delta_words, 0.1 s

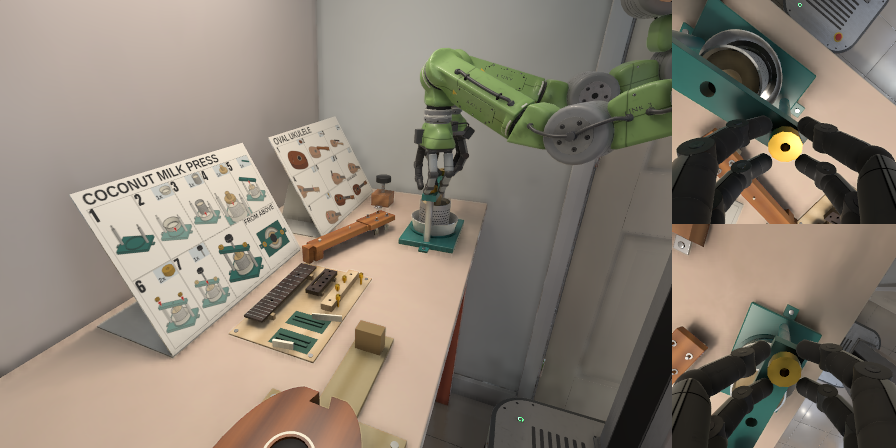R 292 279 1008, 0 100 0, 100 0 4, 20, tips 18 -18 147, 18 18 146, -18 18 147, -18 -18 147. L 224 280 863, 0 100 0, 16 0 -99, 21, tips 19 19 147, 18 -18 147, -18 -18 147, -18 18 147. Base. Camera 440, 0 40 92, 100 1 0

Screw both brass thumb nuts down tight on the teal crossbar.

R away 1 ccw 28 close 7t500505500i500495500m500495500r500506500 L right 0 ccw 28 close 7t500495500i500505500m500506500r500494500 B500500500
